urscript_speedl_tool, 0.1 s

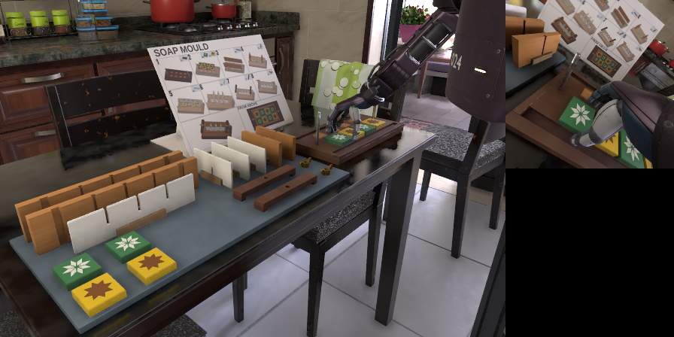R 235 358 998, -14 99 -7, -70 -5 71, 64, tips 13 1 105, 17 78 105, 3 77 106, -10 77 102, -22 75 92. Base. Camera 1166, 0 42 91, 100 1 0

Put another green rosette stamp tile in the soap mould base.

speedl(in_tool([0.000, 0.000, 0.000, 0.00, 0.00, 0.00]), a=5)
rq_move(65)
set_thumb([0.000, 0.000, 0.000])
set_index([0.000, 0.000, 0.000])
set_middle([0.000, 0.007, -0.010])
set_ring([-0.005, -0.009, 0.000])
set_little([0.000, 0.000, 0.000])
set_base([0.000, 0.000, 0.00])
